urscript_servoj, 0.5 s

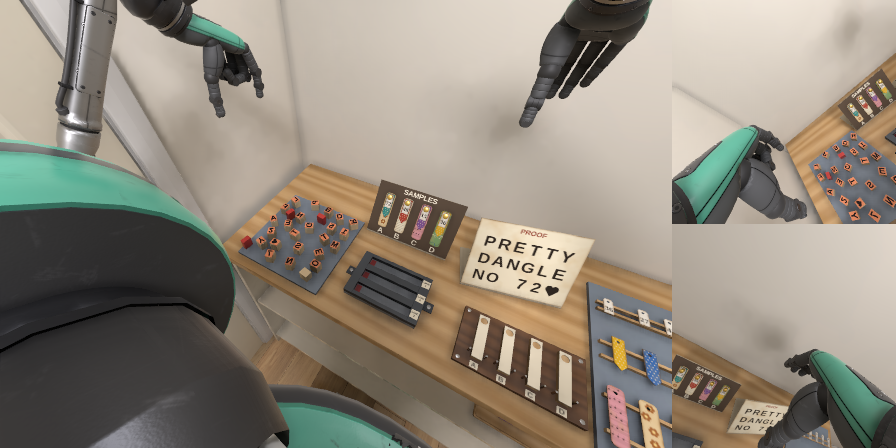R joints 110 11 -85 77 -109 86 -115, 552 52 1225, 0 0 -100, 100 0 0, 96, tips 15 -12 123, 21 106 124, 4 106 125, -13 107 122, -28 104 102. L joints 3 62 45 113 70 -103 3, 367 494 1192, 0 0 -100, -100 -3 0, 54, tips 15 1 125, 15 -93 126, 6 -44 74, -10 -40 66, -21 -39 60. Torso joints 334. Base. Head 37 46. Camera 83 49 1390, 52 42 -74, 60 -80 -3
servoj([1.9213, 0.1953, -1.4912, 1.3393, -1.8959, 1.5051, -2.0012]) # right
rq_move(0) # right
set_thumb([0.015, -0.012, 0.123]) # right
set_index([0.021, 0.106, 0.124]) # right
set_middle([0.004, 0.106, 0.125]) # right
set_ring([-0.013, 0.107, 0.122]) # right
set_little([-0.028, 0.104, 0.102]) # right
servoj([0.0608, 1.0823, 0.7917, 1.9702, 1.2232, -1.8057, 0.0589]) # left
rq_move(112) # left
set_thumb([0.015, 0.001, 0.125]) # left
set_index([0.015, -0.093, 0.126]) # left
set_middle([0.006, -0.044, 0.074]) # left
set_ring([-0.010, -0.040, 0.066]) # left
set_little([-0.021, -0.039, 0.060]) # left
set_torso([0.334])
set_base([0.000, 0.000, 0.0000])
set_head([0.6489, 0.8006])

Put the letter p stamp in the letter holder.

servoj([-0.0138, 0.9975, 0.5507, 2.0785, 0.7811, -1.6899, 0.6930]) # left
rq_move(183) # left
set_thumb([0.015, -0.019, 0.125]) # left
set_index([0.015, -0.076, 0.126]) # left
set_middle([0.006, -0.043, 0.074]) # left
set_base([0.000, 0.000, 0.0001])
